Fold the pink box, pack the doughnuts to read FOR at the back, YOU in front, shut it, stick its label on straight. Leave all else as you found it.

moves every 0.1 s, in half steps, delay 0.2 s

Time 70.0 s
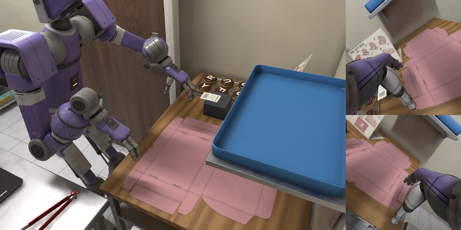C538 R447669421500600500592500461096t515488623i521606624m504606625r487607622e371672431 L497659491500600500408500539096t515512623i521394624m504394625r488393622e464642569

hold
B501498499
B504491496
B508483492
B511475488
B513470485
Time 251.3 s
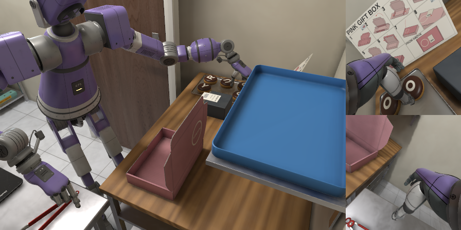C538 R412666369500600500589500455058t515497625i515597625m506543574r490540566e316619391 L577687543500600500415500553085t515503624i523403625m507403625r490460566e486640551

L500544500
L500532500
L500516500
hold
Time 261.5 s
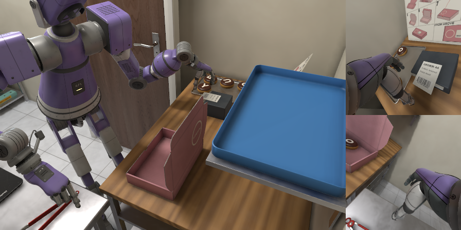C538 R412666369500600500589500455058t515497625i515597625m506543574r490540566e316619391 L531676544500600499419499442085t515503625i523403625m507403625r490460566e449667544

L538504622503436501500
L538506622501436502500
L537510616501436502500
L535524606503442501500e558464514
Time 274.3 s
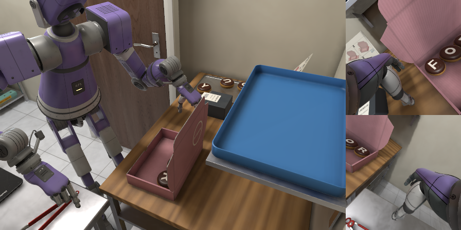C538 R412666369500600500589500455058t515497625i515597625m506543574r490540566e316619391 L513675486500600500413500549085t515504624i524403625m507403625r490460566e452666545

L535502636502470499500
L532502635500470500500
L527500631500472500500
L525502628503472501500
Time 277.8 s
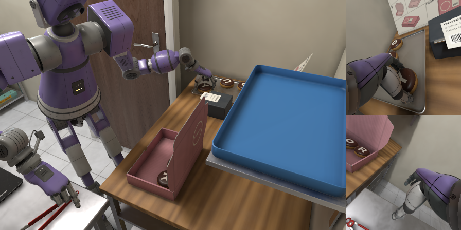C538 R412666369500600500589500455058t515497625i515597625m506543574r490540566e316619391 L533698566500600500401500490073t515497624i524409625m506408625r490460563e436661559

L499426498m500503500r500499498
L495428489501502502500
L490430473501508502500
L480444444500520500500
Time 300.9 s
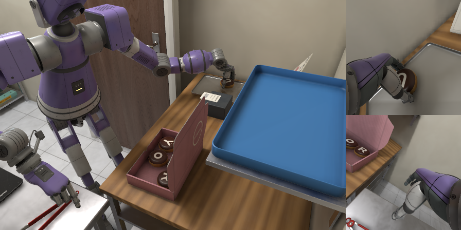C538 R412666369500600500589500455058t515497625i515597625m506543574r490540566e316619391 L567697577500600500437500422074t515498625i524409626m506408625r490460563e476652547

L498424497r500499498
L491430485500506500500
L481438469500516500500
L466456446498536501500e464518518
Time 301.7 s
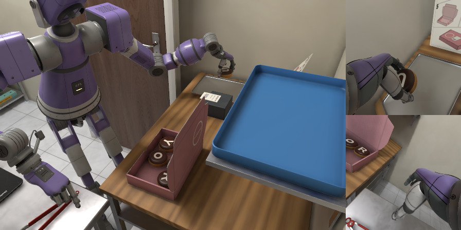C538 R412666369500600500589500455058t515497625i515597625m506543574r490540566e316619391 L557675562500600500415500448072t515497624i524410625m506409626r490459560e467656552

L438502400498566501500
L439502401498566501500
L437502398498568501500
L438500400498568501500
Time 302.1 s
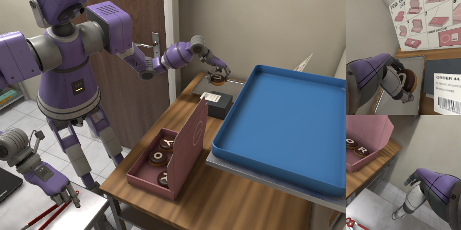C538 R412666369500600500589500455058t515497625i515597625m506543574r490540566e316619391 L543675539501600501400501499070t515496624i524411625m506410625r490459560e455660554

L439502401499566503500
L439502401498566501500
L437502398498568501500
L438502400498568501500
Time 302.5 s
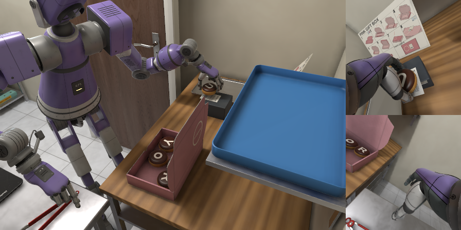C538 R412666369500600500589500455058t515497625i515597625m506543574r490540566e316619391 L531675521501600501408500540070t515496624i524412625m506410625r490459560e449661557

L439500397498568501500
L440500399498566501500
L439500401498566501500
L438500400498568501500t500494500i500504500m500504500r500500499e541494486
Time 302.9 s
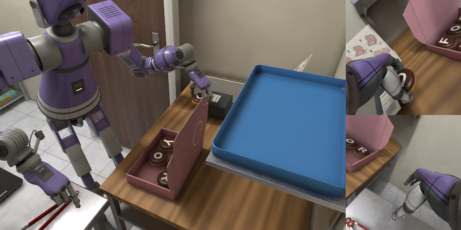C538 R412666369500600500589500455058t515497625i515597625m506543574r490540566e316619391 L518675500501600501437500577069t515495624i524412625m506411625r490459560e451659559

L440500399499568503500e549496477
L440500399499566503500e555496468
L441500400498566501500e558496461
L439502401498566501500e560498449
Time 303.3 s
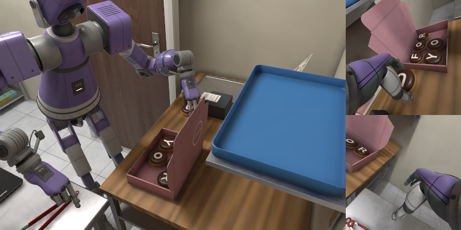C538 R412666369500600500589500455058t515497625i515597625m506543574r490540566e316619391 L506675480500600501480499598068t515495624i524413625m506411625r490459559e461658555

L439500401498566501500e561500434
L439498397498566501500e557500418
L440500399498566501500e550502406
L439500397498566501500e541500392
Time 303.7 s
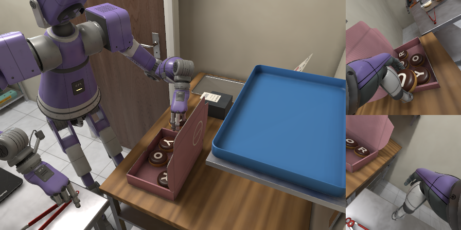C538 R412666369500600500589500455058t515497625i515597625m506543574r490540566e316619391 L493675460501600501526499596067t515495624i524413625m506412625r490459559e473657542

L438500400498568501500e533500383
L439498401498566501500
L439500401498566501500
L443506408500560500500
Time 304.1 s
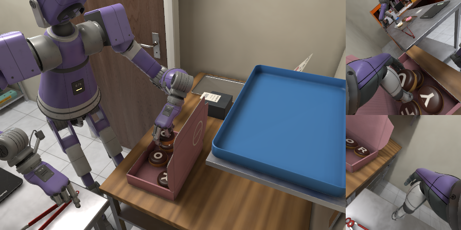C538 R412666369500600500589500455058t515497625i515597625m506543574r490540566e316619391 L480676439500600500569500573067t515495624i524413625m506412625r490459559e480657518

L450516418500554500500
L460530435498542501500t501494500
L470542451498530501500
L483534476500516500500
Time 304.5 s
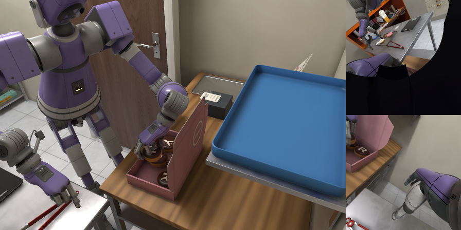C538 R412666369500600500589500455058t515497625i515597625m506543574r490540566e316619391 L468680421500600500592500538067t515494624i524413625m506412625r490459559e480653496

hold
L500500500t500496500
Lr500500501
L500502500i500502500m500502500
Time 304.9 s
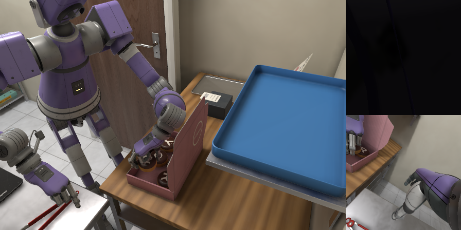C538 R412666369500600500589500455058t515497625i515597625m506543574r490540566e316619391 L467683419500600500594500534066t516494624i524413625m506412625r490459559e479653492

L497518499
L494536501t500497500r500500501
L494546501
L497544499i500501500
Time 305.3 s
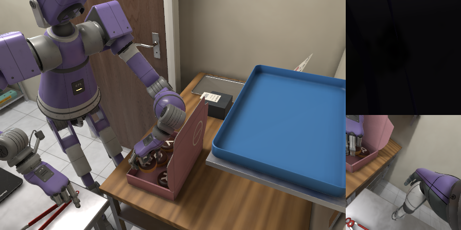C538 R412666369500600500589500455058t515497625i515597625m506543574r490540566e316619391 L466688419500600501594500534067t516494624i524413625m506412625r490459561e478654493

L499542498
L500538500
L500534500
L500528500
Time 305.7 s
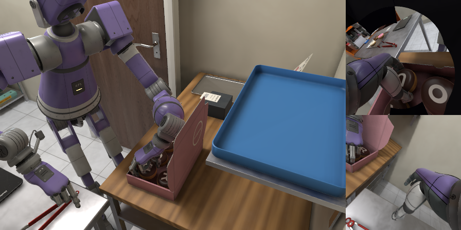C538 R412666369500600500589500455058t515497625i515597625m506543574r490540566e316619391 L466696418500600500594500534067t516494624i524413625m506412625r490459561e476656494

L500516500
hold
Lt500496500i500502500
hold
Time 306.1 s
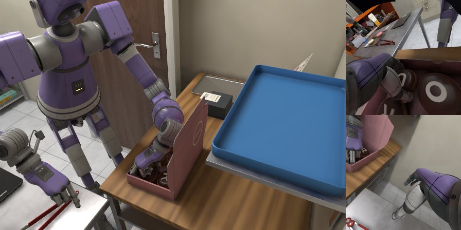C538 R412666369500600500589500455058t515497625i515597625m506543574r490540566e316619391 L466699418500600500594500534067t516494624i524413625m506412625r490459561e475657494

hold
Lt500499500i500501500m500501500
Lt500501500i500499500m500499500
Lt500501500i500498500
Lt500502500i500498500m500498500
Lt500503500i500497500m500497500
Lt500505500i500495500m500495500
Lt500507500i500492500m500493500r500501503
Li500494500m500495500r500501504
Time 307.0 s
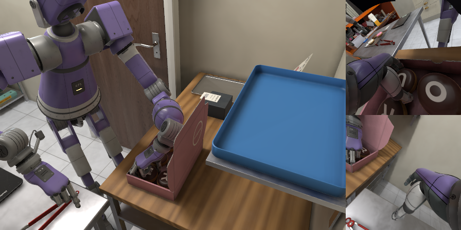C538 R412666369500600500589500455058t515497625i515597625m506543574r490540566e316619391 L466699418500600500594500534073t515498624i524410625m506409625r490459561e475657494

hold
Lm500498500r500500502
Lt500499500m500499500
Lr500500501
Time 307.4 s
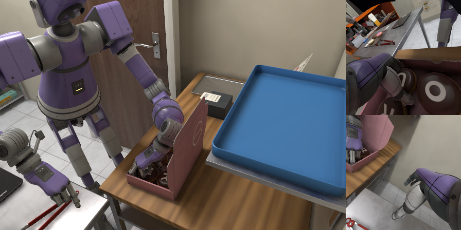C538 R412666369500600500589500455058t515497625i515597625m506543574r490540566e316619391 L466699418500600500594500534085t515503624i524403625m507403625r490460566e475657494

hold
L500496500
L500474500
L500448500
L500432500
L500432500
L500456500
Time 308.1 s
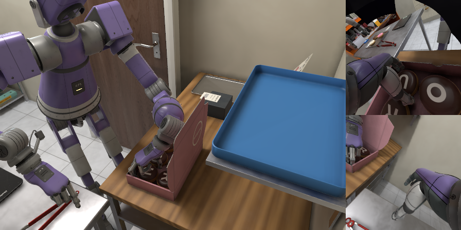C538 R412666369500600500589500455058t515497625i515597625m506543574r490540566e316619391 L466690418500600500594500534085t515503624i524403625m507403625r490460566e477655493

hold
hold
L500500500
hold
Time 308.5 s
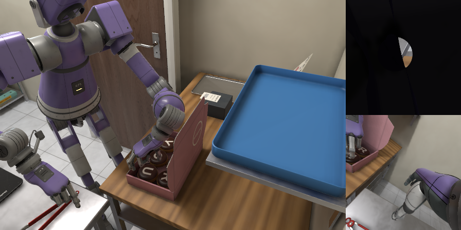C538 R412666369500600500589500455058t515497625i515597625m506543574r490540566e316619391 L466685419500600500594500534085t515503624i524403625m507403625r490460566e478654493

Lt500501500i499499500r500500501
Lt500504500i499496500m499498500r500502512
Lt500507500i498493500m498494501r499491538
Lt500507499i498494499m498492500r497462552
Lt500505499i498496499r498436539
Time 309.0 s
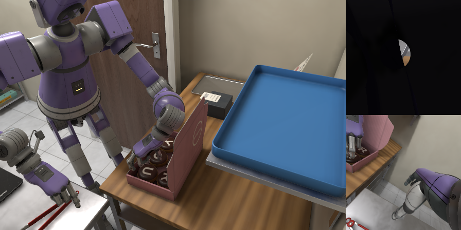C538 R412666369500600500589500455058t515497625i515597625m506543574r490540566e316619391 L466685418500600500594500534093t515507624i523398625m506400626r490461583e478654493

Lr499445515
Lr500476501
Lr500490498
Lm500499500r500495499
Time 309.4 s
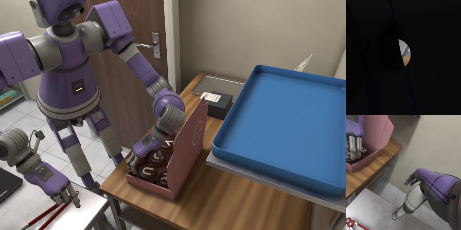C538 R412666369500600500589500455058t515497625i515597625m506543574r490540566e316619391 L466685418500600500594500534096t515512623i521394624m504394625r488398622e478654493

hold
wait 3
Rt500499500i501501500m500500502
Rt500497500i502504500m499502517r500499510
Rt500494499i504507499m498519539r499505533
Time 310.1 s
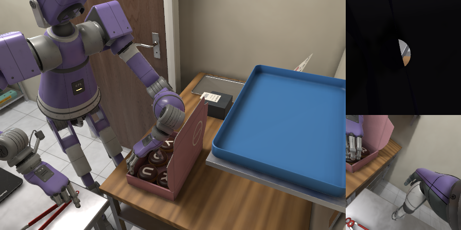C538 R412666369500600500589500455058t515497625i515597625m506543574r490540566e316619391 L466685418500600500594500534096t515512623i521394624m504394625r488393621e478654493

Rt500493499i505507499m498552546r498537552
Rt500494499m499554531r496563542
Rm500541509r497558519
Rm500519500r501526502
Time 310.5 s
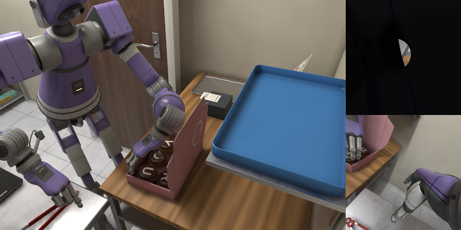C538 R412666369500600500589500455087t515490624i520605624m504577623r487559614e316619391 L466685418500600500594500534096t515512623i521394624m504394625r488393621e478654493

Rm500508499r501511498
hold
hold
hold
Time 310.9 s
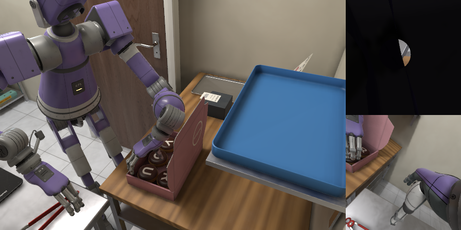C538 R412666369500600500589500455096t515488623i521606624m504606626r487604622e316619391 L466685418500600500594500534096t515512623i521394624m504394625r488393621e478654493

hold
R516496507500504500500t500505501i500499500m500499500r500499500 L516488514500474500500t500495501i500504501m500501500r500501500
R531492512500506500500t500512502i500494501m500493500r500493500 L533476527500450500500t500489501i500511501m500507500r500507500e500518557
R541490517500506500500t500516501i500489501m500488500r500488500 L544472536500436500500t500485501i500515501m500512500r500512500e498520569
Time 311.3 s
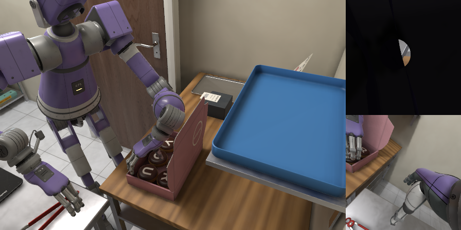C538 R414666369500600501588500453096t515491624i521604625m504606625r487605622e317620391 L468683420500600500589500545096t515509624i521397625m504394625r488394622e478654494

R538490516500508500500t499513501i500486501m500489500r500488500 L542472533500436500500t500487500i500512500m500512500r500512500e497518563
R538492516500508500500t499511500i500488500m500488500r500488500 L541472531500436500500t499488500i500512500m500512500r500512500
R537490515500508500500t500512500i500489500m500488500r500488500 L541472531500438500500t499487500i500512500m500512500r500512500
R538490516500506500500t500511500i500489500m500488500r500488500 L542472533500438500500t500486500i500512500m500512500r500512500
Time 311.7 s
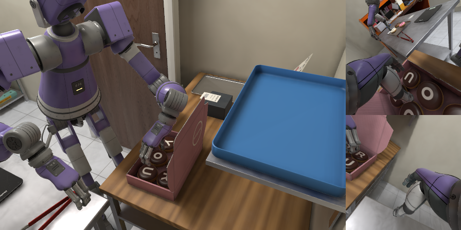C538 R421664372500600501586500449070t515506625i521589626m504592625r487591622e326629389 L476678426500600500564500577068t515494624i521413625m504408625r488408622e478658508

R538490516500506500500t500510500i500489500m500488500r500488500 L540472534500438500500t500488500i500512500m500512500r500512500
R538492516500508500500t500509500i500488500m500488500r500488500 L540472534500436500500t500491500i500507500m500512500r500512500
R537492515498508501500t500498500i500499500m500498500r500494500 L541472531500436500500t500498500i500505500m499510500r500507500e486510530
R537492515500508500500t501510498i500493499m500497499r500495500 L541472531500436500500t500498500i500503500m499505500r500505500e485510521
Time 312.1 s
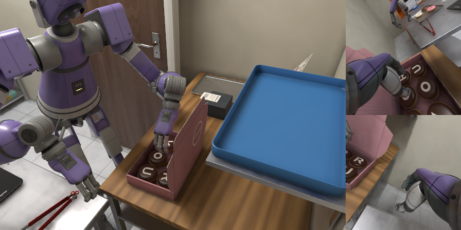C538 R429662376500600501583500445041t515519625i521575626m504576626r487575622e336635387 L484672433500600500524500597038t515479624i521428625m505424625r488424622e477660518

R537490515500508500500t500501500i500497500m500497500 L539472532500436500500t500498500m500501500r500503500e488508515
R537490515500508500500t500504500i500495500m500495500 L542472533500436500500t501485497i500509498m500503499e491504508
R538492516500506500500t500499500i501500500m500498500r500499500 L542472533501438502500t500498500i500501500m500501500
R538492516499506498500t501517496i500491498m500496499 L541472531500438500500t500502500m500501500
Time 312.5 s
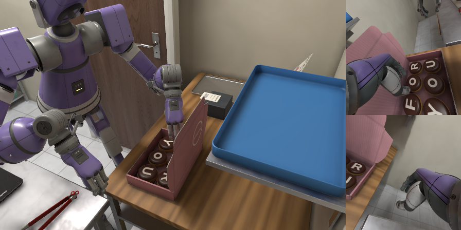C538 R437660379500600501580501440033t515523624i521570625m504572625r487571622e347639387 L493666440500600499477501597027t515473624i521433625m504430625r488430622e474661522

R537492515500508500500t500501500i500499500m500498500 L539474532502438499500i500496501
R537490515500508500500t500506499i500496500m500497500 L539472532502436499500
R534490514500506500500t499493502i500504501m500500501 L538472531500440500500
R522494510t500495501 L525482518500462500500
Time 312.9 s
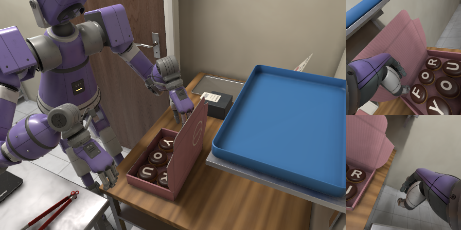C538 R444658382500600501577501436023t515529623i521566625m504569625r487570622e358641387 L502660447500600499437500577029t515475624i521431625m504431625r488430622e474662520

Rm500501500 L509494506
hold
hold
hold
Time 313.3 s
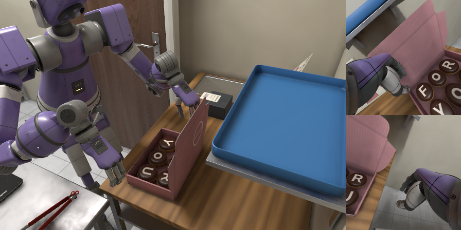C538 R447658383500600501576500435030t515525624i521569625m504569625r487570622e362642387 L505658449500600499424500566029t515475624i521431625m504431625r488430622e474661518

hold
R502498499
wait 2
R499500498
hold
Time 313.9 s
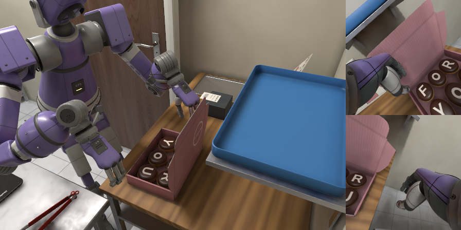C538 R447657383500600501576500435030t515525624i521569625m504569625r487570622e362642387 L505658449500600499425500566029t515475624i521431625m504431625r488430622e474661518

hold
R500492500 L500492500
R500472500497502499500e507490515 L502474499499500498500e498478497
R502452499496502498500e508478528 L502452499e494456501
